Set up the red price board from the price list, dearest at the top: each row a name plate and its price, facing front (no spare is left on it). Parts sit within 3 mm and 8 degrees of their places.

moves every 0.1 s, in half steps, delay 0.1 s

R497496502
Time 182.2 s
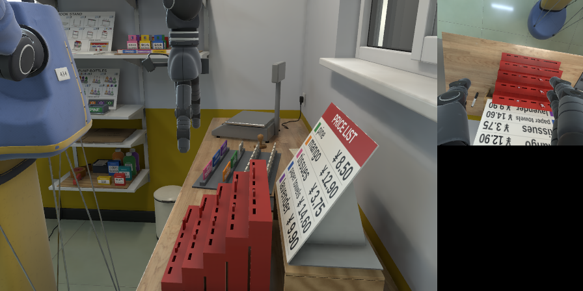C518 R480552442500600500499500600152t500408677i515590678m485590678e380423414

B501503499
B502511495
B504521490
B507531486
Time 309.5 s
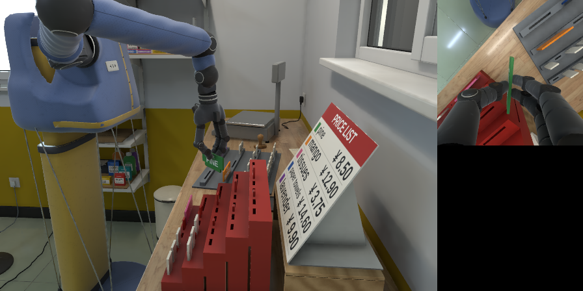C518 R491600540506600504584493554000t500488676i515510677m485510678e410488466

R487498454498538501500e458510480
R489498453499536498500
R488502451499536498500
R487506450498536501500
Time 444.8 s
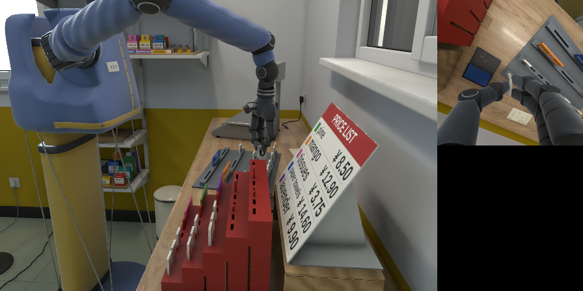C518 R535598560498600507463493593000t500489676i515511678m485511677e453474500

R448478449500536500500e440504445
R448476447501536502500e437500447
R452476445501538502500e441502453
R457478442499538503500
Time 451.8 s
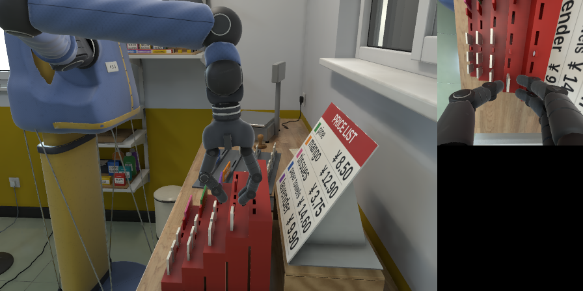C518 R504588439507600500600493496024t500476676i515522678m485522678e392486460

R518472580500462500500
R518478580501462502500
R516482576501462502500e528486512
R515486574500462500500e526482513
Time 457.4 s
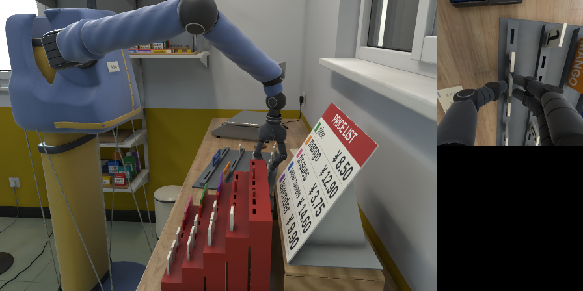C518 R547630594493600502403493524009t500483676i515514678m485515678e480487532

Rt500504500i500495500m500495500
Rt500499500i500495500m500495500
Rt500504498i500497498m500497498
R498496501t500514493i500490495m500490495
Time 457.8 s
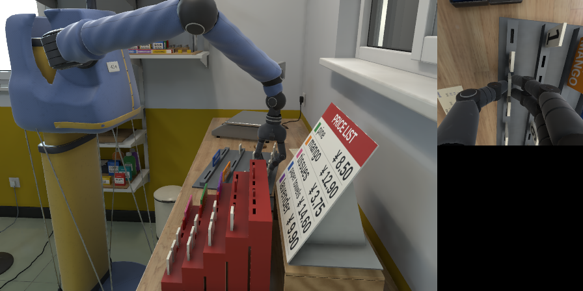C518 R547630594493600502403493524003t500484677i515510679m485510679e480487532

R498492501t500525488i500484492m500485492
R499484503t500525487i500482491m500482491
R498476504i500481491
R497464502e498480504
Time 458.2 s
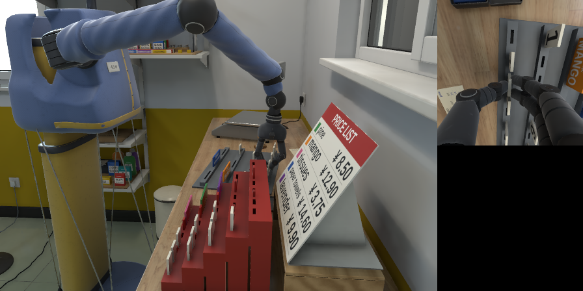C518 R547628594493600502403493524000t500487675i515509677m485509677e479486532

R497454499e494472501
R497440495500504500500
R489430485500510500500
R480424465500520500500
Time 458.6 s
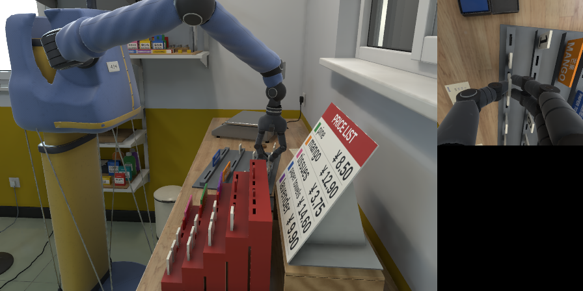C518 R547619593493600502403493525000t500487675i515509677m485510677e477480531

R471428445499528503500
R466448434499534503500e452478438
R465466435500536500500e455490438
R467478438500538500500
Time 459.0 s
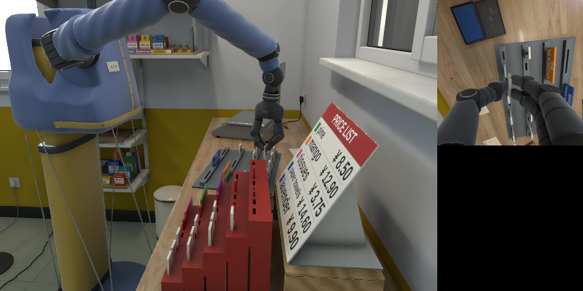C518 R541605582494600504410493543000t500487675i515509677m485510677e467472519

R466482441499538503500
R465486444499538503500
R466486446498538501500
R466486446500536500500e456506452
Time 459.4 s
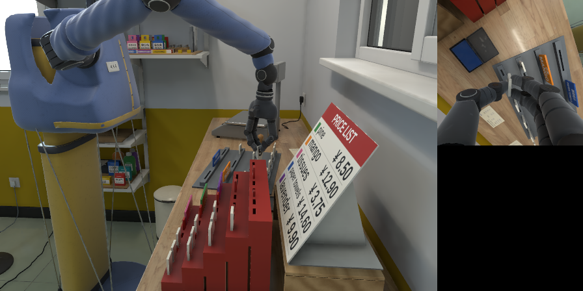C518 R534602569495600505426493567000t500487675i515509677m485509677e457473505

R467486447501536502500
R468484449501538502500
R469484451498538501500
R469482451498536501500
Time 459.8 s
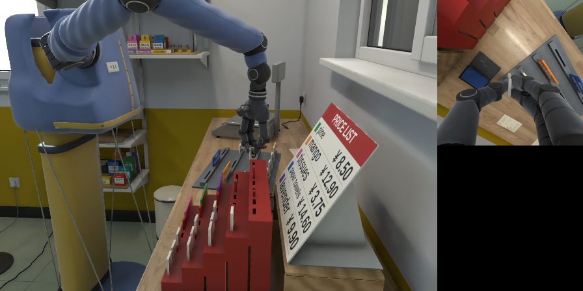C518 R527599556497600507448492585000t500487675i515509677m485509677e446474493

R470482453500536500500e455504462
R472482452500538500500
R472482452498538501500
R474480451499536503500
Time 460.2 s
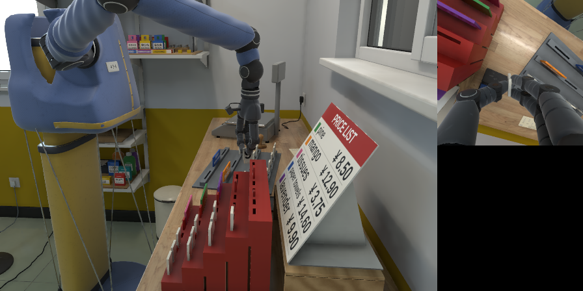C518 R521596545499600508474492596000t500487675i515509677m485509677e435474484

R475480452501536502500
R476480451500538500500
R478480450498538501500e456506472
R480478449498536501500e459500477
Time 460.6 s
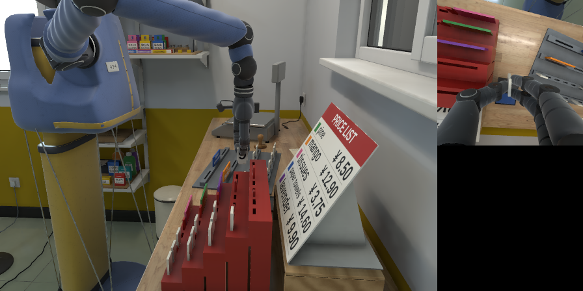C518 R515592532501600508506492600000t500487675i515509677m485509677e422476475

R481478451498536501500e459504477
R483478450500536500500e459508477
R486478448500538500500e463508480
R488478447498538501500e466508481
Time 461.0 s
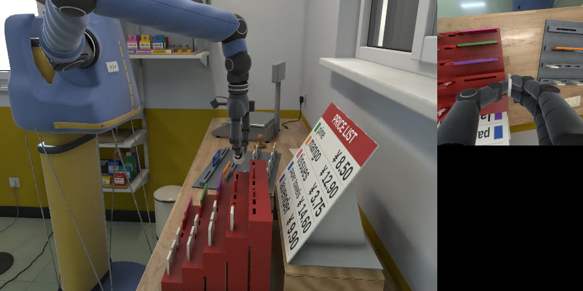C518 R512588522502600508529492595000t500487675i515509677m485509677e415476471

R488478447498536501500e470508485
R491480448500536500500e468508484
R491482445500538500500e469508486
R491482445498538501500
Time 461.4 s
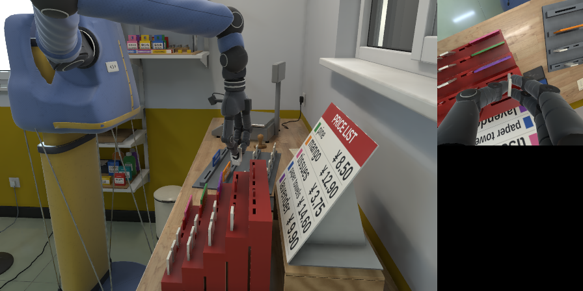C518 R510584510504600507555492583000t500487675i515509677m485510677e406477468

R493484444498538501500
R496484445498536501500
R492488442498536501500
R494490441499538498500
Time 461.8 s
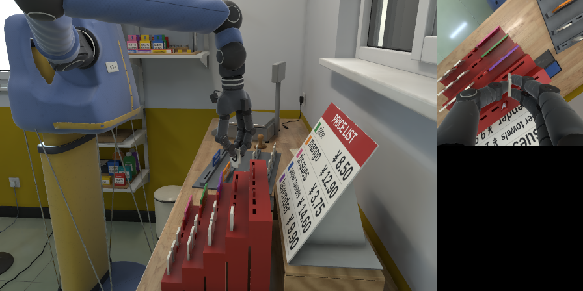C518 R509581497505600506576493565000t500487675i515509677m485510677e401479465

R494492441499538498500e478510490
R493494440498538501500e484506493
R493496437498538501500e487508494
R495500436498536501500e487512494
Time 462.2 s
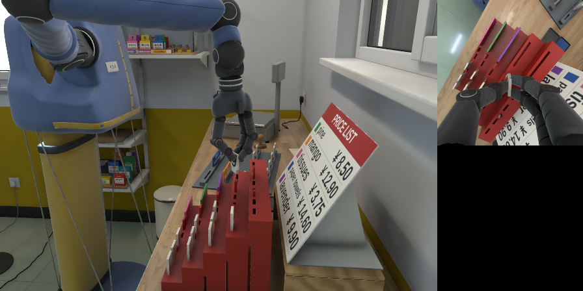C518 R507580483507600504591492540000t500487675i515509677m485510677e396480463

R494502434499536498500e487512494
R492506431499538498500
R492508426497538499500
R493512428498534501500
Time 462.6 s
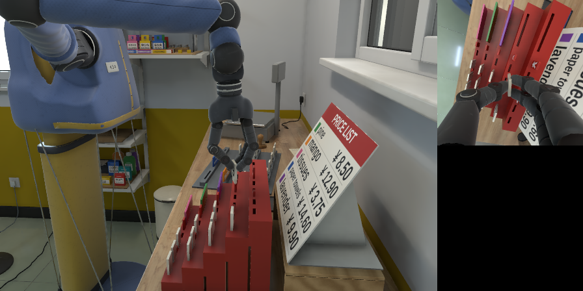C518 R506582468507600502599492513000t500487675i515509677m485510677e392483461

R493514432498530501500
R494520441497518499500
R495522452e501512497
R495522471499502498500e503512498
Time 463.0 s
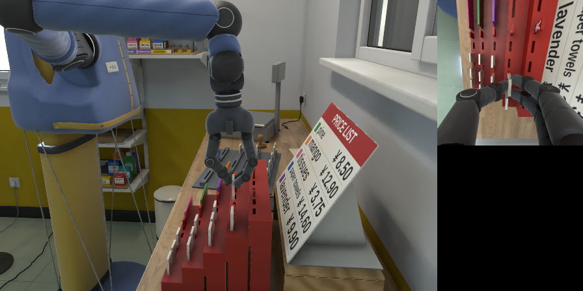C518 R505586452507600500599493492000t500487675i515509677m485510677e391486460

R496518489t500523488i500480490e506512499
R496514498e507508500
R499504503e507506500
hold
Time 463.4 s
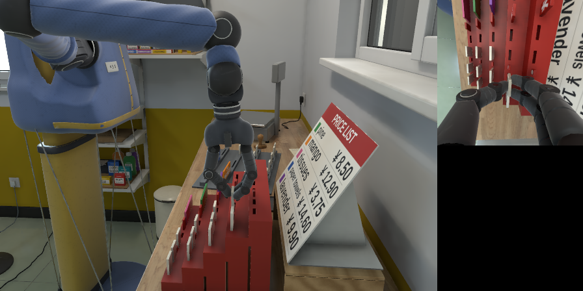C518 R504591447507600500599493491000t500487675i515509677m485510677e391487460

R498498504
hold
hold
hold
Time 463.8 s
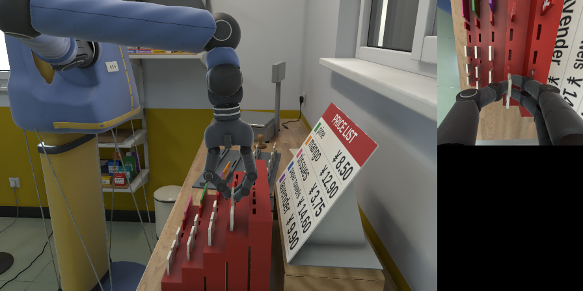C518 R504591448508600500599492491000t500487675i515509677m485510677e391488460

R498498501500502500500
R497502499498504501500
R497506499
R497506502
R498506504
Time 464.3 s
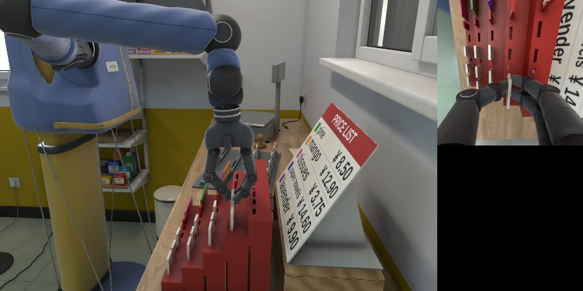C518 R504593447507600499599493490000t500487675i515509677m485510677e392489460

R498508504
R498508504
R498508504
R499506503
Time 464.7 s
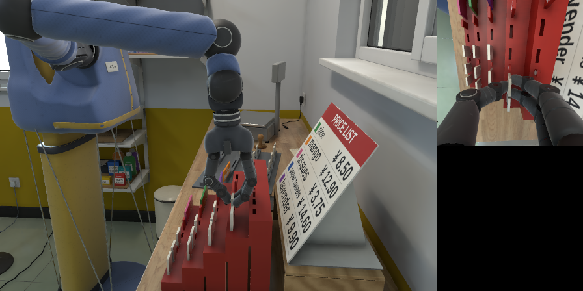C518 R504595447507600499599493490000t500487675i515509677m485510677e392489460

R499506503
R498504504
R498502504
hold
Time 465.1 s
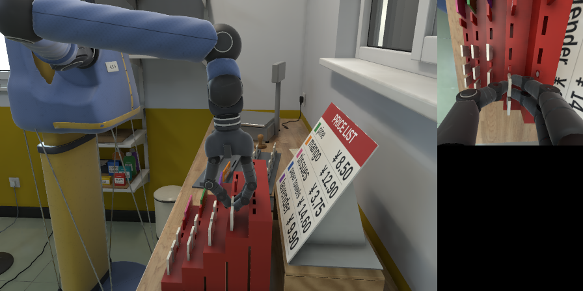C518 R504597447507600499599493490000t500487675i515509677m485510677e392490459

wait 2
Rt500512495i500490495m500491496
R498494504t500501500i500499500m500499500
R498492504t500499500i500501500m500501500
R499490503t500497500i500502500m500502500
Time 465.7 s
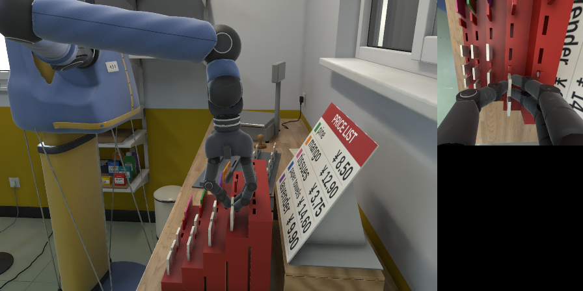C518 R504597447507600499599493490001t500486676i515510678m485510678e392490459

R499484503t500497499i500503499m500503499
R498478504t500492500i500510500m500510500
R498464508500498500500t500490500i500512500m500511500
R501452518500494500500t500494501e506480506
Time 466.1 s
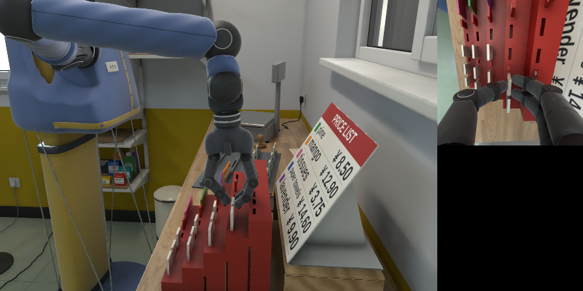C518 R504595447507600499599493490010t500482675i515514677m485514677e391490459

R507450544500486500500t500497501
R513454571500476500500
R517460585500468500500
R520468590501464502500e531478514
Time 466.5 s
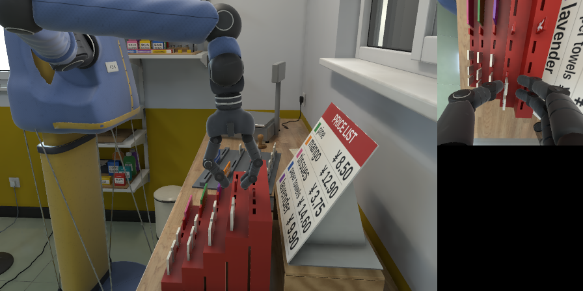C518 R506585456508600500600492500026t500475677i515524678m485523678e392485461

R522474589501464502500e534480515
R521480585500464500500e534484515
R518488582500464500500e534486515
R519490581501464502500
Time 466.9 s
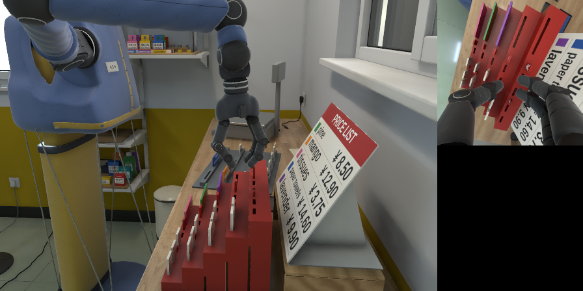C518 R512580476507600502595493530026t500475677i515524678m485523678e399479464

R520494579503464501500
R521498576502462499500
R519502572502462499500
R519504572500464500500e542492520
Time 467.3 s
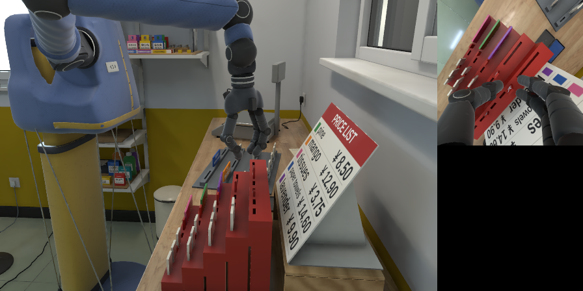C518 R516579491506600504585493552026t500475677i515524678m485523678e405478467

R519506572500464500500e543490522
R520506571500464500500e543492522
R519510570502464499500e545498522
R518512568502464499500
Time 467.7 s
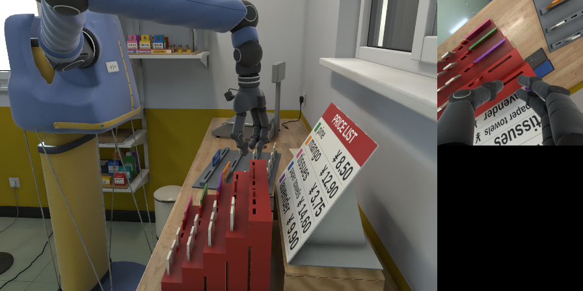C518 R521581506505600505567493574026t500475677i515524678m485523678e414475472

R518514568500464500500
R520514567500464500500
R520516567502464499500
R520516567502464499500e547500529
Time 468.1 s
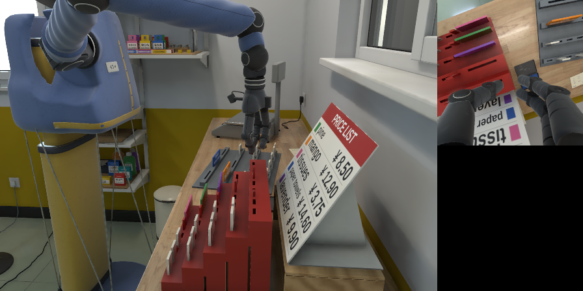C518 R525585520503600506545493589026t500475677i515524678m485523678e424474477

R517516566500464500500e549496532
R518514568500462500500e550500534
R518518568500462500500e550506534
R519518565502464499500e548504535
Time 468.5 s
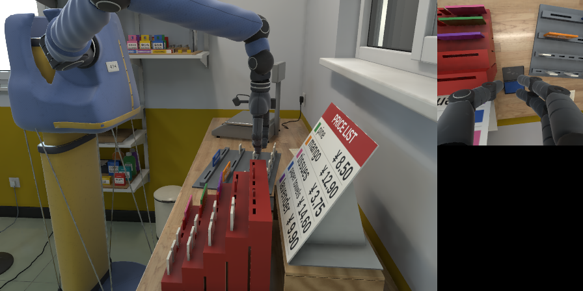C518 R531590536500600507515493599026t500475677i515524678m485523678e437473486

R519516565502464499500
R517516566500464500500
R517516569500464500500
R518516571500464500500
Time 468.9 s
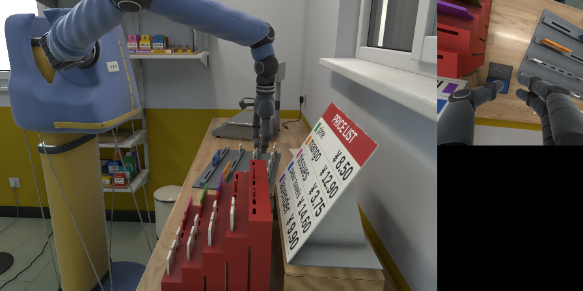C518 R535594550498600507487493599026t500475677i515524678m485523678e447473495

R517514569502464499500e548502546
R517514569502464499500e546502547
R517514569499464498500e544502548
R516514572499464498500e546504552
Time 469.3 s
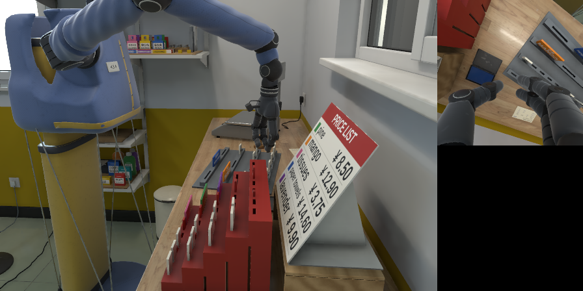C518 R539598562496600507464492593026t500475677i515524678m485523678e455473502

R514514573500464500500e546508552
R515516574502464499500e545506555
R518518575502464499500
R516518576500464500500
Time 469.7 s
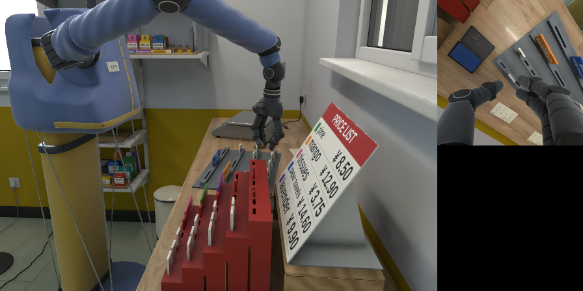C518 R543602580495600506437492577026t500475677i515524678m485523678e467473518

R516518579499464498500
R518520580501464497500
R519522581502464499500e543510574
R519524584500464500500
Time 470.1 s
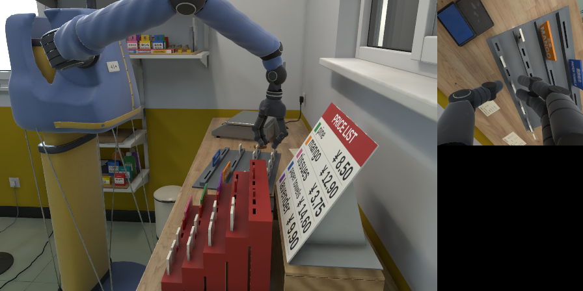C518 R547606594494600504420492560026t500475677i515524678m485523678e474474528

R520524590499464498500
R519528593499464498500
R520528590500468500500
R520530583502474499500
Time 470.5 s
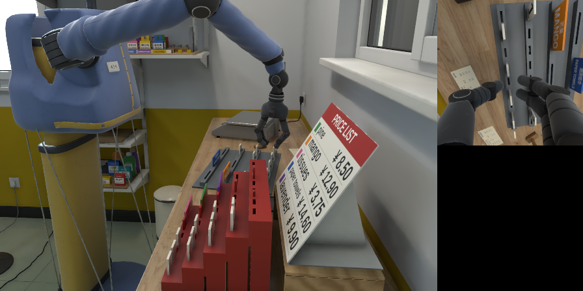C518 R552612613492600502407492536026t500475677i515524678m485523678e483476547

R515530570501484497500e526526566
R510526554e520522555
R507520535e515526533
R502518520e510526517
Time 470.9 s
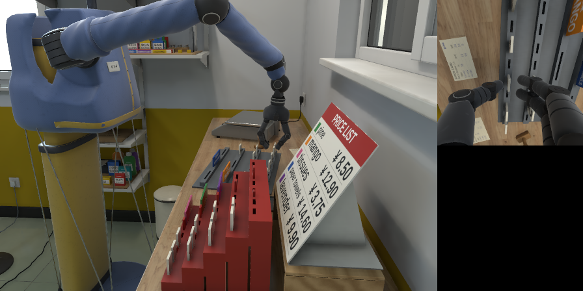C518 R556619628492600501403492524026t500475677i515524678m485523678e489481562

R501512509
R498506504
hold
R498498504
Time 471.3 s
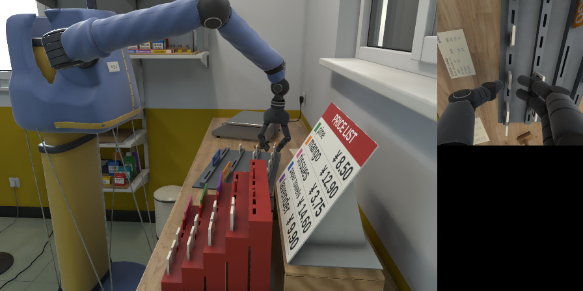C518 R556622630493600501403493524026t500475677i515524678m485523678e490483564

R499498503
hold
hold
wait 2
R497498502
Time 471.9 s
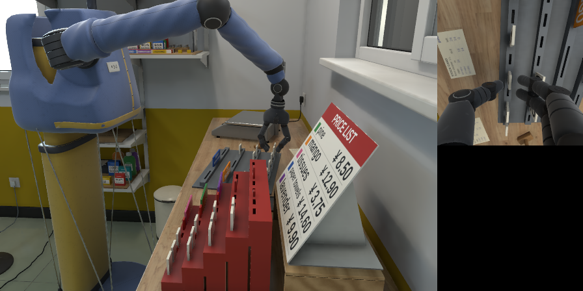C518 R556623630493600502403493524026t500475677i515524678m485523678e490484564

hold
R498498501
hold
hold
R498510504t500505500i500496501m500496501
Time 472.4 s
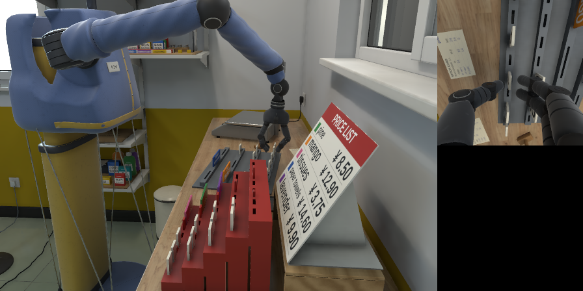C518 R556623630493600502403493524026t500475677i515524678m485523678e490484564

R496520505
R498526504t500505500i500496500m500496500
R498526504t500505500i500494500m500494500
R498520504t500505500i500494500m500494500
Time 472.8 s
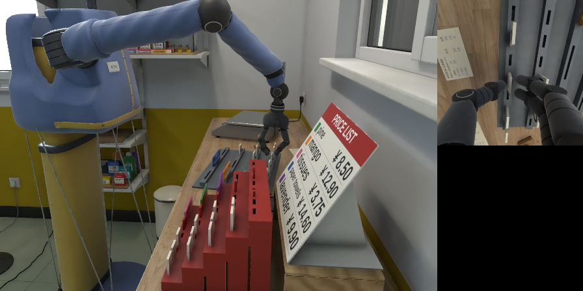C518 R556627630493600501403493524017t500480677i515520678m485519678e491486564

R498508501t500505500i500495500m500495500
R498502501t500505500i500494500m500494500
Rt500505500i500494500m500494500
Rt500505500i500494500m500494500
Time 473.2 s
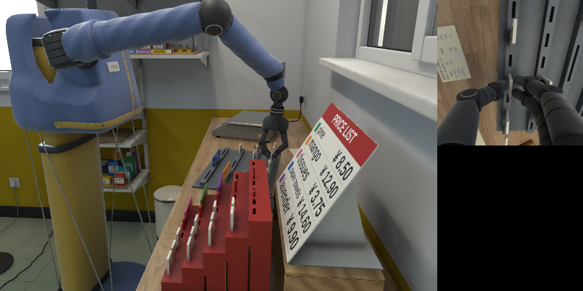C518 R556630630493600501403493524004t500486677i515513679m485513679e491489564

Rt500505498i500496498m500496498
Rt500515492i500489494m500489494
Rt500524487i500482491m500482491
R499494503t500526486i500480490m500480490
